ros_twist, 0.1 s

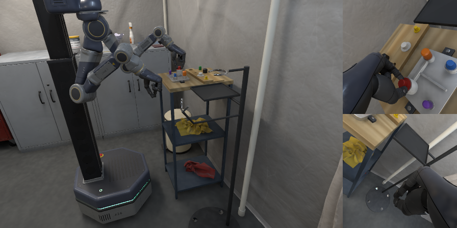R 285 -312 874, 1 0 -100, 100 0 1, 0, tips 14 38 123, 19 49 125, 6 44 68, -10 41 61, -21 40 55. L 524 4 911, 2 -1 -100, -89 46 -2, 6, tips 14 -31 124, 16 -60 126, 7 -45 63, -10 -43 56, -22 -42 51. Base. Camera 102 -1210 1231, 25 86 -45, 95 -30 -4

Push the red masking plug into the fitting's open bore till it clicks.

right_twist: {linear: {x: 0.000, y: 0.000, z: 0.000}, angular: {x: 0.00, y: 0.00, z: 0.00}}
right_gripper: {position: 0.000}
right_thumb: {thumb_x: 0.000, thumb_y: 0.000, thumb_z: 0.000}
right_index: {index_x: 0.000, index_y: 0.000, index_z: 0.000}
right_middle: {middle_x: 0.000, middle_y: 0.000, middle_z: 0.000}
right_ring: {ring_x: 0.000, ring_y: 0.000, ring_z: 0.000}
right_little: {little_x: 0.000, little_y: 0.000, little_z: 0.000}
left_twist: {linear: {x: -0.004, y: 0.002, z: -0.013}, angular: {x: 0.00, y: 0.00, z: 0.00}}
left_gripper: {position: 0.000}
left_thumb: {thumb_x: 0.000, thumb_y: 0.000, thumb_z: 0.000}
left_index: {index_x: 0.000, index_y: 0.000, index_z: 0.000}
left_middle: {middle_x: 0.000, middle_y: 0.000, middle_z: 0.000}
left_ring: {ring_x: 0.000, ring_y: 0.000, ring_z: 0.000}
left_little: {little_x: 0.000, little_y: 0.000, little_z: 0.000}
cmd_vel: {linear: {x: 0.000, y: 0.000}, angular: {z: 0.00}}
